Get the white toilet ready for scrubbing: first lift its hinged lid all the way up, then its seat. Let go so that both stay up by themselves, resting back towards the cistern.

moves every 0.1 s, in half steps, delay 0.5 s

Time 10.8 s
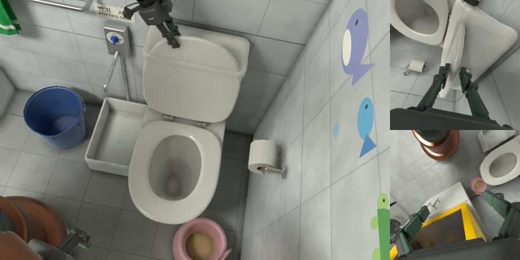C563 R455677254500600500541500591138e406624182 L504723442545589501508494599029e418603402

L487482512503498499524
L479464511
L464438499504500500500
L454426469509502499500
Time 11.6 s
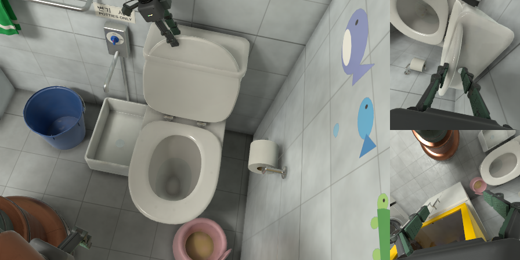C563 R456677254500600500541500591138e406624183 L503721444545589500508495600037e418602402

L472552378518506503500
L475562387519506501500
L478570391519506501500
L478570384521508502500
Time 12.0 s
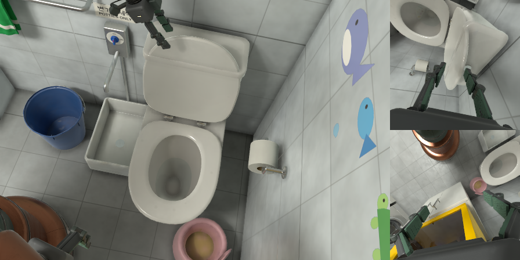C563 R455677254500600500541500591138e406624182 L496711435545589505510489599054e411589394

L479572383521508502500
L481574383519506501500
L480578390519506501500
L482582397516506502500
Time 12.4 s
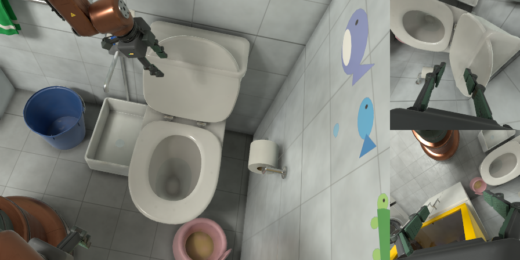C563 R455677254500600500541500591138e406624183 L492719412544589514513478597054e400593405

L480584402516506502500
L480586400517506500500
L482584395519506501500
L483586393521506502500
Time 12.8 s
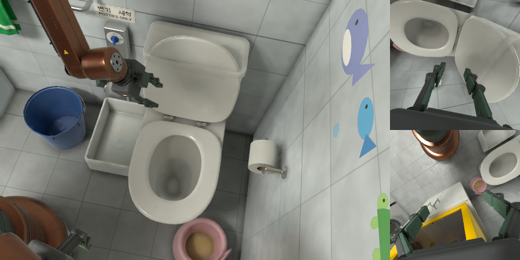C563 R455677253500600500541500591138e405624182 L489731392544587524517466592054e408607412

L483588395521506502500
L481590398519506501500
L482592403519506501500e552660393
L481594403519506501500e547640383
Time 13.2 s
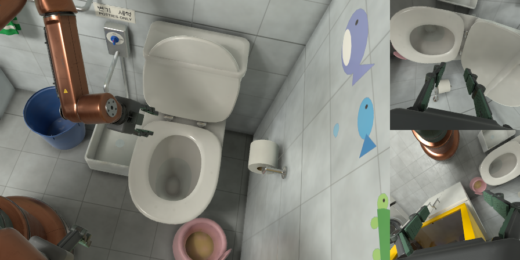C563 R455677255500600500540500591138e406623183 L486748372544584532521456587054e418642420

L484596402519506501500e541624376
L482596403519506501500e532612373
L482598407519506501500
L482602412518508503500
